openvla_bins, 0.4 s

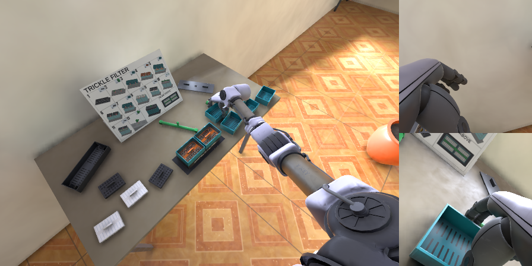R 96 -124 984, 0 54 84, -71 -59 38, 80, tips 15 -4 125, 25 91 126, 5 92 125, -11 40 66, -27 38 59. L -530 379 359, -36 46 81, 83 56 4, 96, tips 15 12 123, 26 -105 124, 5 -106 125, -16 -106 122, -40 -102 103. Base. Head -46 57. Camera 1577, 0 -54 -84

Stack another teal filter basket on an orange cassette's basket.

128 128 128 128 128 128 192 128 135 129 128 126 128 128 124 127 128 128 127 128 128 128 128 128 128 128 128 128 255 128 128 128 128 128 128 128 128 128 128 128 128 128 128 128 128 128 128 128 128
